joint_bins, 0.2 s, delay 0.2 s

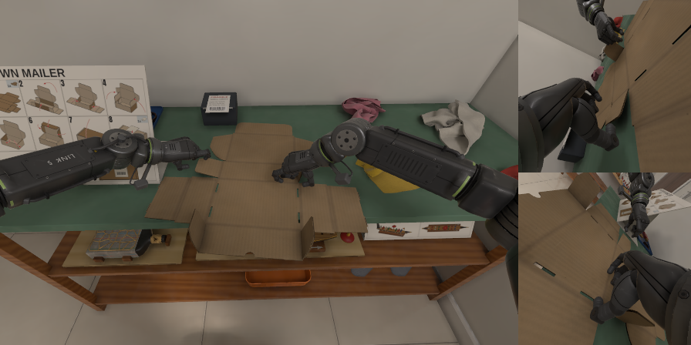R joints 72 44 -78 95 94 -54 -36, 540 -100 29, 11 2 -99, 20 98 4, 31, tips 13 9 91, 13 69 91, 5 37 62, -8 34 55, -18 33 50. L joints 82 50 -100 83 -35 27 88, 620 156 37, 43 -26 -86, -17 92 -36, 30, tips 13 -10 91, 13 -69 91, 5 -36 62, -9 -33 56, -18 -33 50. Torso joints 596. Base. Head -2 45. Camera 135 -2 488, 70 -2 -71, -3 -100 0

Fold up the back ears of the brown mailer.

129 127 123 126 129 132 127 97 128 128 128 128 128 128 128 128 128 128 128 128 128 128 128 125 126 131 128 130 127 125 95 128 128 128 128 128 128 128 128 128 128 128 128 128 128 128 127 128 128 128 128 128
